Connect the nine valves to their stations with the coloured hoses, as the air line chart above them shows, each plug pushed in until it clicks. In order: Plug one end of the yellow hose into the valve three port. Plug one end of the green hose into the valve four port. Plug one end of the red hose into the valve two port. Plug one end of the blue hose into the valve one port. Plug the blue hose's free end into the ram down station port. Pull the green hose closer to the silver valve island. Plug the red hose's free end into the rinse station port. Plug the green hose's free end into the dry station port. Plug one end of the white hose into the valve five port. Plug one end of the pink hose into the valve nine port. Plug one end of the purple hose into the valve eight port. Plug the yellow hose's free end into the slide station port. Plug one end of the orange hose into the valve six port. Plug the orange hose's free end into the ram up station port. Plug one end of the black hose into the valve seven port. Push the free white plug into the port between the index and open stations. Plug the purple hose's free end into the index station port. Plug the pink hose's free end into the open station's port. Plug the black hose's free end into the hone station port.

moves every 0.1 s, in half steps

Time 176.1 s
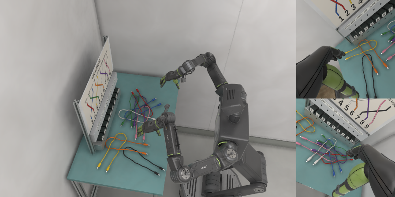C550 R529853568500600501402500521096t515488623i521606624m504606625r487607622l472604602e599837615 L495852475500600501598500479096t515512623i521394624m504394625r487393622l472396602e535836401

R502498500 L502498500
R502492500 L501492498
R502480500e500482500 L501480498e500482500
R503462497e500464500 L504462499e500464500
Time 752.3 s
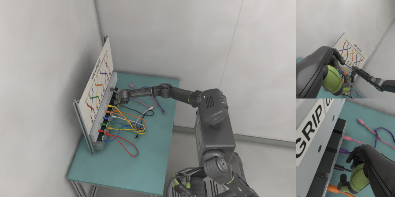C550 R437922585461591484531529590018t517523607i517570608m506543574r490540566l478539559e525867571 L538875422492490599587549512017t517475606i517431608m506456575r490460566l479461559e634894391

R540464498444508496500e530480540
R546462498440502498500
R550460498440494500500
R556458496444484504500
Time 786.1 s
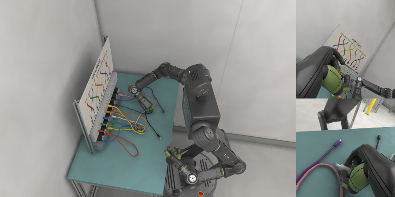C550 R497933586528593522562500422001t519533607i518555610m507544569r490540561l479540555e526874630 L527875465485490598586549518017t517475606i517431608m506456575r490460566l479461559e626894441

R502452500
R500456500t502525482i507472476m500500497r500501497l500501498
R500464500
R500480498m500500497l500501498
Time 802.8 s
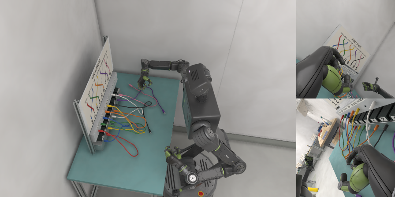C550 R491888596553509416417527451017t517525606i517569608m507544574r490540566l478540559e560876638 L527875465485490598585549518017t517475606i517431608m506456575r490460566l479461559e626894442

B499504496
B497515484
B494530468
B491544455
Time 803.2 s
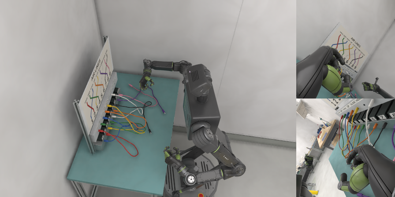C550 R496889595549508413415527455017t517525606i517569608m507544574r490540566l478540559e568876633 L526875463490491599586549513017t517475606i517431608m506456575r490460566l479461559e624894433

B490552448
B490553446
B491548450
B493538460
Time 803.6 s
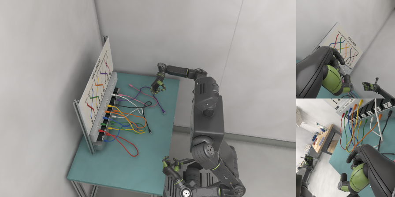C550 R516888581535510407409527469017t517525606i517569608m507544574r490540566l478540559e591876611 L525875446505490599587549500017t517475606i517431608m506456575r490460566l479461559e616894405

B496524474
hold
hold
hold
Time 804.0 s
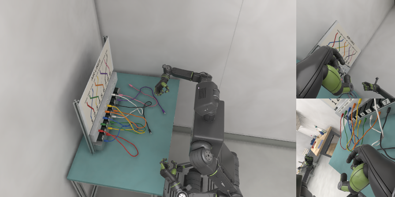C550 R520888580530509405408527473017t517525606i517569608m507544574r490540566l478540559e597876604 L522875444510490599587549496017t517475606i517431608m506456575r490460566l479461559e612894397

hold
hold
hold
hold
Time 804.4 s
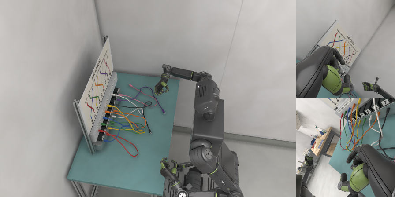C550 R520888580531509405408527473017t517525606i517569608m507544574r490540566l478540559e597876604 L523875445510490599587549496017t517475606i517431608m506456575r490460566l479461559e612894397

hold
hold
hold
R493500503509498502500
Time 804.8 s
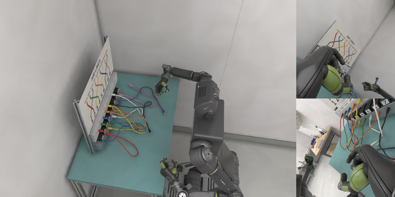C550 R520888580531509405408527473017t517525606i517569608m507544574r490540566l478540559e597876604 L523875445510490599587549496017t517475606i517431608m506456575r490460566l479461559e612894397

R487502507517498503500
R487514507523496506500
R493528503528494507500
R494538503534492508500
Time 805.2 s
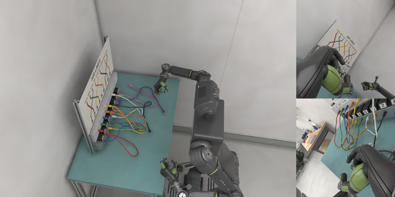C550 R519891582533523408407527474017t517525606i517569608m507544574r490540566l478540559e595874606 L523875445510490599587549496017t517475606i517431608m506456575r490460566l479461559e612894397

R496546499540490509500
R496554499545484510500
R496560499547478510500
R496562499547476510500
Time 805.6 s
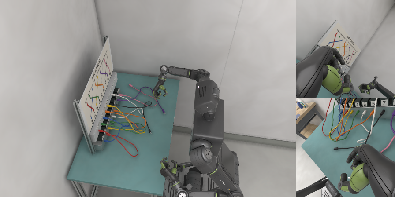C550 R518906583541555427409530472017t517525606i517569608m507544574r490540566l478540559e593872607 L523875445510490599587549496017t517475606i517431608m506456575r490460566l479461559e612894397

R495562497544476508500
R495558497540476509500
R497552496536478508500
R497544496530482507500
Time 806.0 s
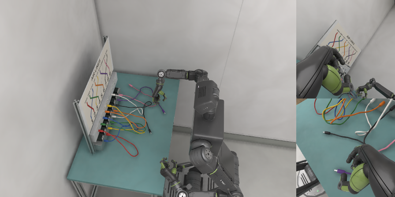C550 R518919584548575455413534465017t517525606i517569608m507544574r490540566l478540559e590872607 L523875445510490599587549496017t517475606i517431608m506456575r490460566l479461559e612894397

R500536498523484504500
R498528498519488503500
R498520498515490503500
R500510498
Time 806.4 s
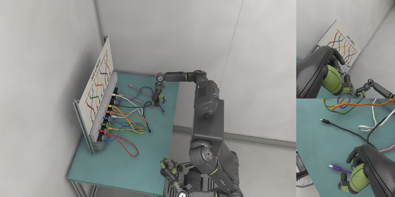C550 R518926585550582472416537461017t517525606i517569608m507544574r490540566l478540559e588873607 L523875445510490599587549496017t517475606i517431608m506456575r490460566l479461559e612894397

hold
hold
hold
R501504494498500509500
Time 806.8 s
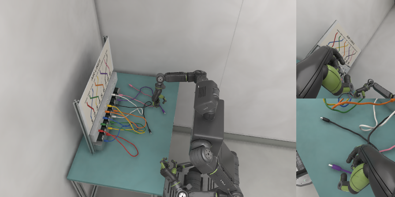C550 R518927584549582472416537461017t517525606i517569608m507544574r490540566l478540559e588873607 L523875445510490599587549496017t517475606i517431608m506456575r490460566l479461559e612894397

R504512489493500518500
R510518486490500524500
R512520486487502529500
R511524484485502531500e552514482
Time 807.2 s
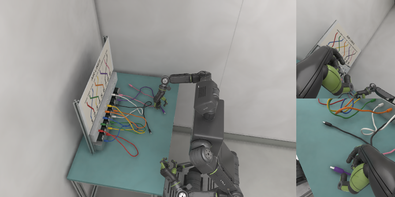C550 R520932581532588465410516459017t517525606i517569608m507544574r490540566l478540559e597874605 L523875445510490599587549496017t517475606i517431608m506456575r490460566l479461559e612894397

R512528486485502531500
R508530490490502522500
R503530493494502513500
R499524496
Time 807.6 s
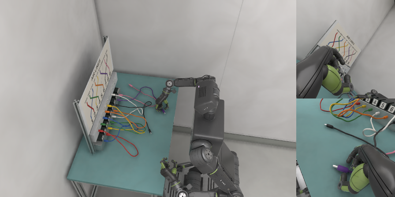C550 R521938579518589459409500460017t517525606i517569608m507544574r490540566l478540559e605880600 L523875445510490599587549496017t517475606i517431608m506456575r490460566l479461559e612894397

R497516496
R498508498
hold
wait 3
R498502498t500505500i500495500
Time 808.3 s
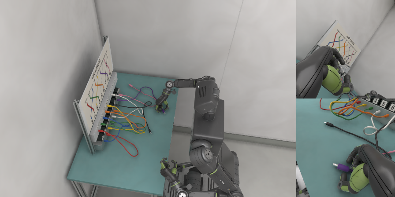C550 R521940579518589459409500460017t517525606i517569608m507544574r490540566l478540559e605881599 L523875445510490599587549496017t517475606i517431608m506456575r490460566l479461559e612894397

R498506498
Ri501495500
R500506498i501495500
hold
